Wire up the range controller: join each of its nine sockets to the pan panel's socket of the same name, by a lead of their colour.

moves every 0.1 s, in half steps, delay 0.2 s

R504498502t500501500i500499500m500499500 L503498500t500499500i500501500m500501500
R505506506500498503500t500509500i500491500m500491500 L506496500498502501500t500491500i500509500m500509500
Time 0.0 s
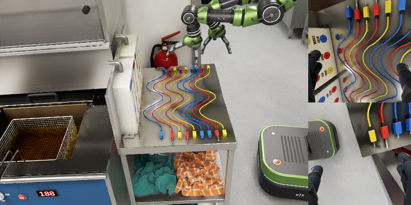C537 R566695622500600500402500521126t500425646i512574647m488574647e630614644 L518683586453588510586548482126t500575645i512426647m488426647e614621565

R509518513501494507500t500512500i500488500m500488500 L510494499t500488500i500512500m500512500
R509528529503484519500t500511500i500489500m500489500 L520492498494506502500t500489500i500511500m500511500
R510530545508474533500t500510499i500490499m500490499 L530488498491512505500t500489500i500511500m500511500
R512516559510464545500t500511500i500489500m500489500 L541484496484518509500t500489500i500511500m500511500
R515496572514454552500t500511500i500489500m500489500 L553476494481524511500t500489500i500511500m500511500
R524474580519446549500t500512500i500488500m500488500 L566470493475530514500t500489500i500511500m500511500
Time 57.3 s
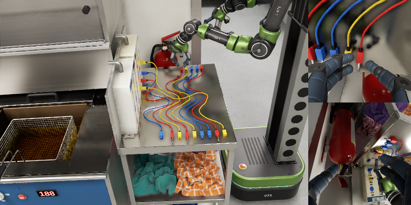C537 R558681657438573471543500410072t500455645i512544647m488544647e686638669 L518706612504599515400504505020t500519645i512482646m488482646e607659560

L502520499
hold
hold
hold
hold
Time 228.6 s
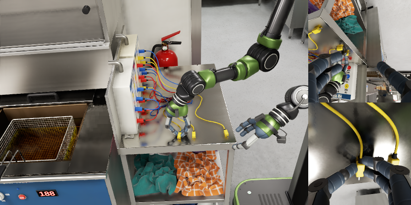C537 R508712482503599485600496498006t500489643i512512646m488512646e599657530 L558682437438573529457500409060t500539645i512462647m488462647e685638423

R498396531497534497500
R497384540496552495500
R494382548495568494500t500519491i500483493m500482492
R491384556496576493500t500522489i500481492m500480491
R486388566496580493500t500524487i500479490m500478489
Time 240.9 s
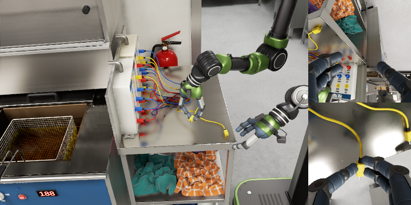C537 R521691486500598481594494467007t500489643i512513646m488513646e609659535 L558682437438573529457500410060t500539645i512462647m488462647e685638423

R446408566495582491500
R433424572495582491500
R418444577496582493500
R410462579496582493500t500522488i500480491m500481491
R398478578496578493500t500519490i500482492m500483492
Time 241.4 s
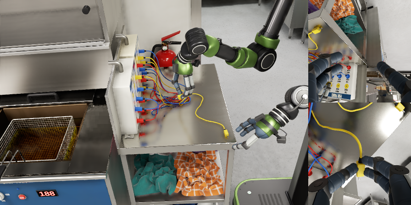C537 R511672498494598479561487422006t500490643i512512646m488513646e596656530 L558682437438573529457500409060t500539645i512462647m488462647e685637423

R390492575496570493500t500517493i500485494m500486494
R382502566498556494500
R377512554t500519490i500483492m500483492
R393514538t500522488i500480491m500481492
R416512523t500525486i500478489m500479490
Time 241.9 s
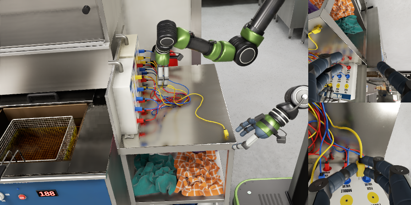C537 R490669513489597480517482403007t500489644i512513646m488513646e577647529 L558682437438573529457500409060t500539645i512462647m488462647e685637423

R448508511
R474504504
Rt500519490i500482492m500483492
Rt500517492i500484493m500485494
hold
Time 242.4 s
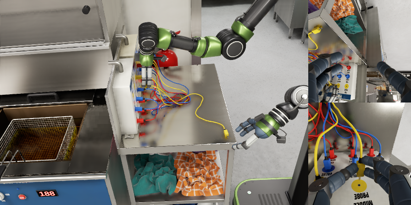C537 R475672517489598481513482402006t500490644i512513646m488513646e565639530 L558682437438573529457500410060t500539645i512462647m488462647e685637423

hold
R496498501502498499500
R490496501502496496500
R484496500
R482496500
R480498502
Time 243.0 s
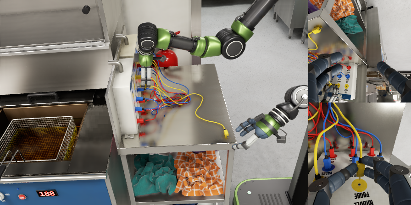C537 R475672517490598481514483402007t500489644i512513646m488513646e564638529 L558682437438573529457500410060t500539645i512462647m488462647e685637423

R477496501500500503500
R476496503
R474498501
R472498501498500504500t500520490i500482492m500483492
R472498501t500522488i500480491m500481491
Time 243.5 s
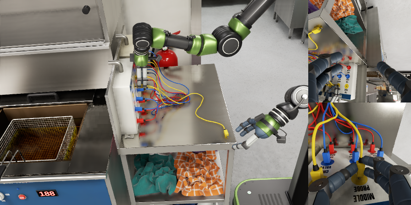C537 R471671517491598482514483403007t500489644i512513646m488513646e560634529 L558682437438573529457500410060t500539645i512462647m488462647e685637423

R473498502500500506500t500524486i500478489m500479490
hold
R490498501500500503500
R498498501
R500498500500502500500
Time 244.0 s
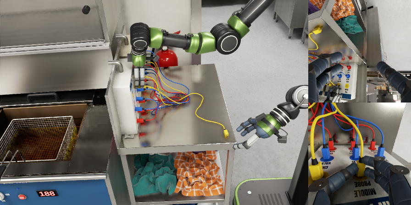C537 R468671517490598481515483403006t500490643i512513646m488513646e558632529 L558682437438573529457500410060t500539645i512462647m488462647e685638423

hold
hold
hold
hold
R503498500
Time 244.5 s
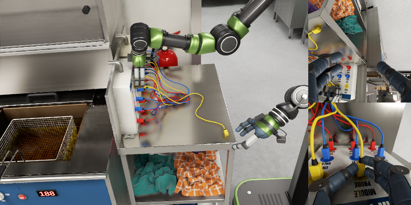C537 R468671517490598481514483403006t500490643i512513646m488513646e558633529 L558682437438573529457500410060t500539645i512462647m488462647e685638423

R506498500
R507498499
hold
Rt500519490i500482492m500483492
hold
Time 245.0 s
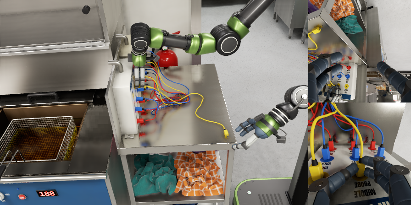C537 R468671517490598481514483403006t500490643i512513646m488513646e559633529 L557682437438573529457500409060t500539645i512462647m488462647e685638423

Rt500522488i500480491m500481491
Rt500524486i500478490m500479490
hold
hold
R503498500
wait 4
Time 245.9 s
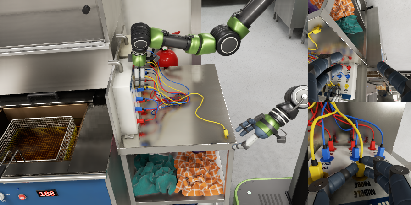C537 R468671517490598481514483403006t500490643i512512646m488513646e559633529 L558682437438573529457500410060t500539645i512462647m488462647e685637423

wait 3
Rt500523487i500479490
Rt500516492i500485493m500486493
Rt500502499i500497498m500497498
Rt500493502i500504500m500504500
Rt500492502i500505500m500504500
Rt500492502i500505501m500504501
R501496502t500496501
R507482502t500499500i500501500m500501500
R523466499500496500500
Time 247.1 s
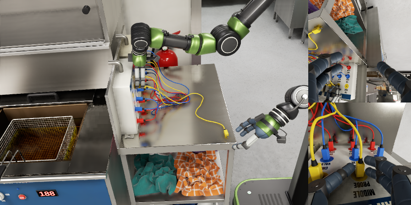C537 R469671517490598481514483403020t500481646i512517647m488517646e559633529 L558682437438573529457500410060t500539645i512462647m488462647e685637423

R555450489501486502500
R591444476501472502500
R629454462503454503500
R652470449502438506500
R667488442502428506500
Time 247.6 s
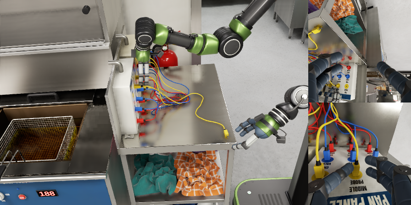C537 R475665516490598481520484403020t500481645i512518646m488518646e563637529 L557682437438573529457500410060t500539645i512462647m488462647e685637423

R670498436502422506500
R669508435504420505500
R667518433504420505500
R667528433502422506500
R666538435502422506500
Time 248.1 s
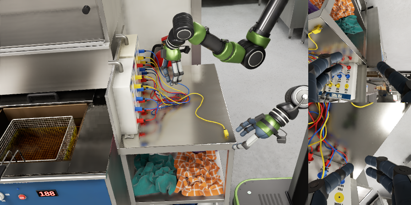C537 R506662504495598480562487423020t500481645i512518646m488518646e587652529 L558682437438573529457500410060t500539645i512462647m488462647e685637423

R660552437502422506500
R651570439502422506500
R637594444502422506500
R619614451502424506500
R592630462501436504500
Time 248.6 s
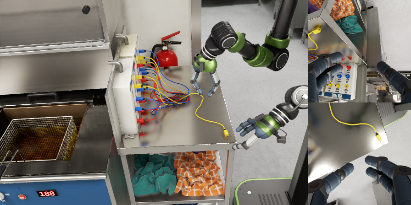C537 R538670490501598482594493466020t500481645i512518646m488518646e614660536 L558682437438573529457500410060t500539645i512462647m488462647e685638423

R565632475500452503500
R538612486498472501500
R519582494
R509546498
hold
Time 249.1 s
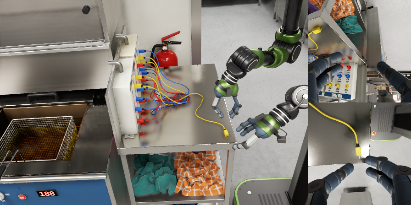C537 R556694483505599485600496507020t500481645i512518646m488518646e630661550 L558682437438573529457500410060t500539645i512462647m488462647e685638423

hold
R500502500500500500500
hold
hold
R497516500
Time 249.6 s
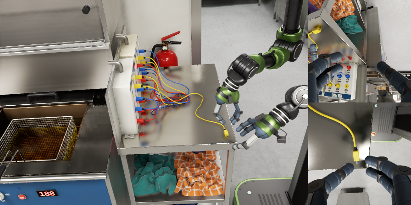C537 R557700482505599485600496509020t500481645i512518646m488518646e632660552 L558682437438573529457500410060t500539645i512462647m488462647e685638423

R492540499
R490558498
R493562498
R497552500
R498540501
R501526502
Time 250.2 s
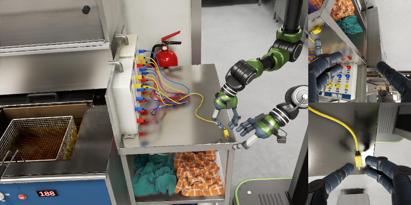C537 R556707482505599485600496509020t500481645i512518646m488518646e632660551 L558682437438573529457500409060t500539645i512462647m488462647e685638423

R501514502
hold
hold
Rt500504500i500496500m500496500
hold
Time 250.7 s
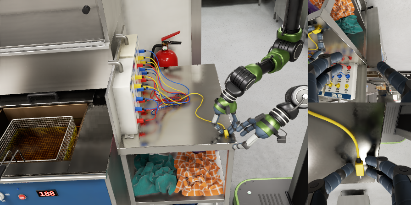C537 R556712482505599485600496509020t500481645i512518646m488518646e632660552 L558682437438573529457500410060t500539645i512462647m488462647e685637423

Rt500504500i500496500m500496500
Rt500504500i500496500m500496500
Rt500505500i500496500m500496500
Rt500499500i500496500m500501500
Rt500506497i500496498m500495498
